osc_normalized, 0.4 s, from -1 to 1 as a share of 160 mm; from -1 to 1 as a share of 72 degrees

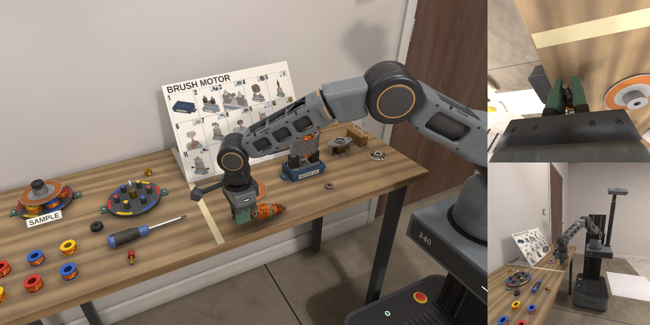R 563 -278 35, -1 0 -100, 1 -100 0, 15. Base. Camera 777 345 634, -29 -78 -56, -92 39 -6

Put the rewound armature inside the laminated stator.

[0.003, -0.003, 0.223, 0.000, 0.000, 0.000, 0.99, 0.000, 0.000, 0.000]
